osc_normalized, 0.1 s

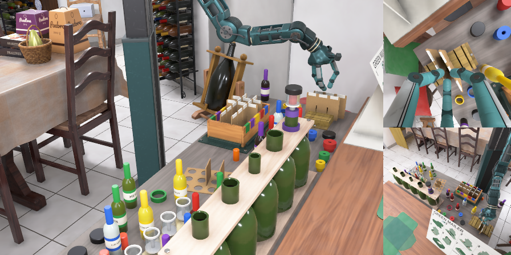R 620 -182 143, 22 -12 -97, -98 -2 -22, 15, tips 0 -16 152, 14 8 152, -14 8 153. Base. Camera 180 -1754 751, -5 89 -44, 100 4 -4

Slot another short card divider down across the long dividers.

[-0.002, -0.001, -0.004, -0.007, -0.003, 0.000, 0.80, 0.000, 0.000, 0.000, 0.000, 0.000, 0.000, 0.000, 0.000, 0.000, 0.000, 0.000, 0.000]
